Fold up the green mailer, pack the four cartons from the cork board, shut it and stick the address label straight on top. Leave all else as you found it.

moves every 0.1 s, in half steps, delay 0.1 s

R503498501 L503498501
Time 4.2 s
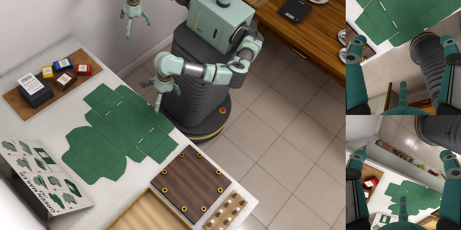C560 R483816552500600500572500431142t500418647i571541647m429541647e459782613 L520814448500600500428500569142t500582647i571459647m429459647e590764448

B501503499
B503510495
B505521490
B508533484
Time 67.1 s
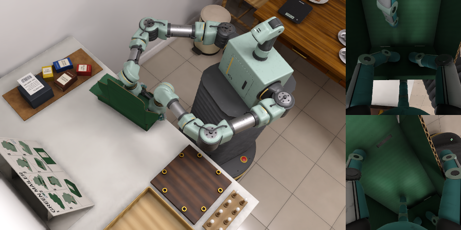C560 R489868479512598514598491484142t500417646i570541647m428539647e503804537 L514864453488599509511492599019t500515639i511496637m478488643e568802395

Rm507494503 L502504499490500487500t500490497i487503496m531517482
L504506498491502489500t500489496i487503494m532518480
Rt500503501m508495503 L504510498493502490500i487503493m533519478
Rm508496503 L503510497494502492500t500490495i489502494m531518480
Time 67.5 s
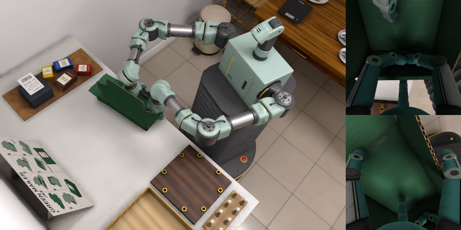C560 R489868479512598514598490484142t500418646i571541647m428539647e503804537 L514864453495600504510497599012t500512639i505501636m479488644e566799400

Rm509496503 L502508499t500496498i494499498m523514486
Rm508497503 L500506500497502497500t500501500i499496501m514508492
Rm508497503 L500508500497500497500t500504502i503494503m510506495
Rm508498503 L500508500496500495500t500502501i501495502m511506494
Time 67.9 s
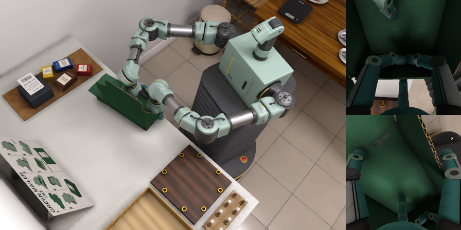C560 R489868479512598514598490483142t500417646i572541647m429539647e503804537 L515865452499600501510499599007t500511640i506501636m484491643e565798402

Rt500504502 L502506499t500494497i492501496m519511488
L503506497502502504500t500487492i484506489m525515482e503516492
Ri499500499m508499502 L505504496507502510500
L506502495513502518500t500483492i480507487m529517480
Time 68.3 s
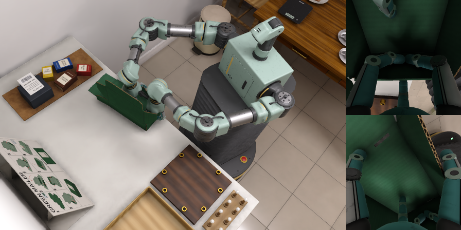C560 R489868479512598514598491483142t500418647i572541647m429539647e503804537 L516865452501600499510501599007t500511640i507500637m486492641e565798403

R508516503513498499500 L508500494517500523500i482507488
Ri501501500m508499503 L510500493519500527500
L511500491521500528500t500484490i481507486
Rt500503500m509499503 L511502491521500528500
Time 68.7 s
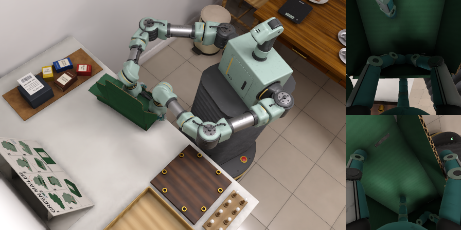C560 R489868479511598514598491483142t500419647i571541646m429540646e503804537 L516865451491599506510495599004t500510641i506501638m488493641e568802395

Rt500502500 L511502491521502528500
L510502493520502528500
Rt500501500 L510502493518502525500
Rt500499500m509497504
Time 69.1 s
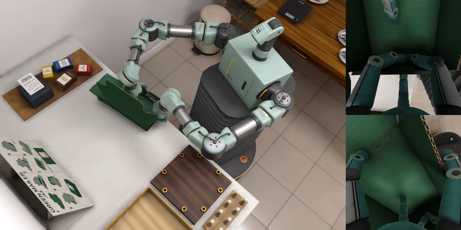C560 R489868479511598515598491483142t500421647i572542646m428542646e503804537 L517865451477596516512486598006t500511643i507502639m487493641e574807386

L505504497509502511500
Rt500497499i499499500m510496504
Rt500496499i499499501m510495505
Rt500495499
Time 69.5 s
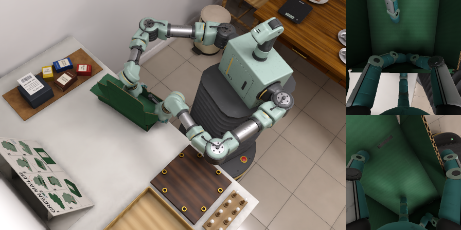C560 R490868479511598515598492483142t500422648i571541646m428543646e503803536 L518865450471594519511483598007t500512643i507502639m487493641e577810383

Rm511494505
Rt500494498m511494504 L502506499503504501500
Rt500493497i498499500 L501510502497504493500
L499516503490504483500
R502518508t500493497i498499500 L499520503484504474500
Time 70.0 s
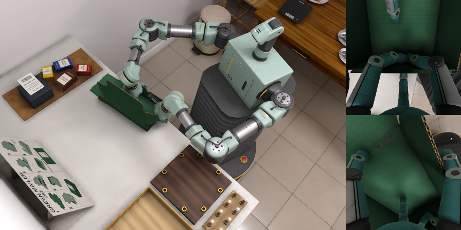C560 R490868479511598515598491483142t500420647i571541647m428542647e503804536 L518865450474595517511485598006t500511643i507502639m487493641e576809384

Rm511494503 L497524503480504472500
Rt500501501m512493504 L497530503479502470500
Rt500503502 L497528503481502473500t500486490i484506487m525514484
Rt500504502i500500501 L498522501487502482500t500503499i501496500m508504497
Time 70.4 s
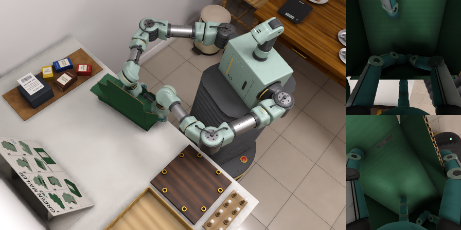C560 R490869479512598515598490483142t500414645i570540646m429543646e503804537 L517867451490599507510494599004t500510641i506502638m488494640e570804392

Rt500505501m511491504 L500514500t500527505i527481508m481488506
Rt500505501i501500500 Lt500535506i536476509m467480506
Rt500506502m511490505 L500502500t500538504i537474506m465479504
Rm510489505 L502494499t500521501i521485501m480488501
